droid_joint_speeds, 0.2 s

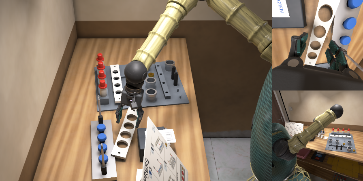R joints 119 22 58 111 -77 -58 160, 678 39 82, 13 7 -99, 98 16 13, 68. Torso joints 589. Base. Camera 200 1129 1088, 31 -75 -59, -93 -37 -2

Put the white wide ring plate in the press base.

[-0.16, -0.07, -0.10, -0.03, -0.19, 0.14, 0.10, 0.40, -0.010, 0.000, 0.000, 0.00]
